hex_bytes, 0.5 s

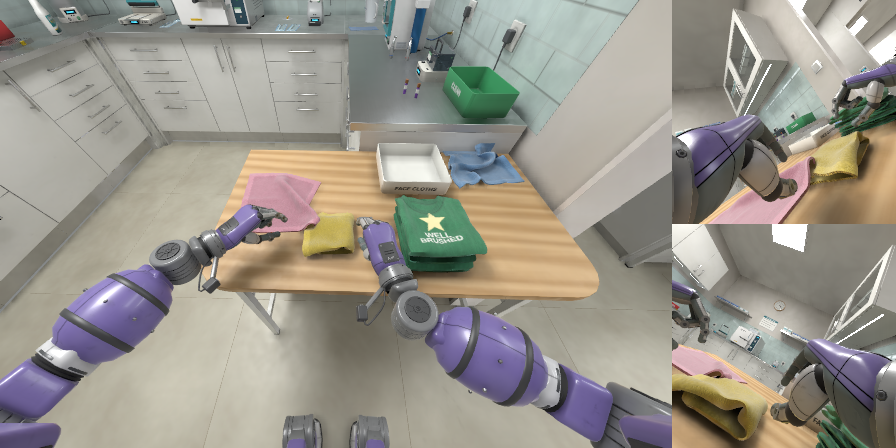R 59 438 321, -24 62 75, -11 -78 61, 16, tips 15 25 124, 15 69 125, 6 44 74, -10 40 66. L -144 448 345, 59 67 45, -45 74 -50, 16, tips 15 -25 124, 15 -69 125, 6 -43 74, -10 -40 66. Base. Head 0 52. Camera 1309, 0 78 62, 100 0 0

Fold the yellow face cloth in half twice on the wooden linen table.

80B7D97C18008187F1D3C80080080080080080080080080080080080086972C8006B38508B1CBD80B8178008027E9800800800800800800800800800800800800
